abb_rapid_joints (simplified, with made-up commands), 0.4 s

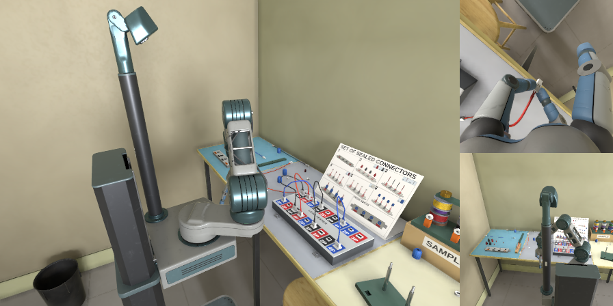R joints 36 -106 29 114 7 34 -21, 349 238 43, 10 0 -99, 4 100 0, 6, tips 0 -13 156, 103 0 153, 0 12 157, -103 0 153. Torso joints 593. Base. Camera -130 -678 731, 39 83 -40, 89 -45 -5
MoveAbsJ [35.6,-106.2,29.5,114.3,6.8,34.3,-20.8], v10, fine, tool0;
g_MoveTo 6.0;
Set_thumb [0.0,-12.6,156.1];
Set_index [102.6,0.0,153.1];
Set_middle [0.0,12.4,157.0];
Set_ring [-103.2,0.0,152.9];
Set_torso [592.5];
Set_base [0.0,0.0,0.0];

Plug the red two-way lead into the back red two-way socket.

MoveAbsJ [32.9,-96.5,15.9,105.9,0.2,58.4,-23.5], v300, fine, tool0;
g_MoveTo 0.0;
Set_thumb [0.0,8.0,142.9];
Set_index [98.1,0.0,155.5];
Set_middle [0.0,-20.1,133.2];
Set_ring [-98.0,0.0,155.4];
Set_base [-0.2,0.0,0.0];
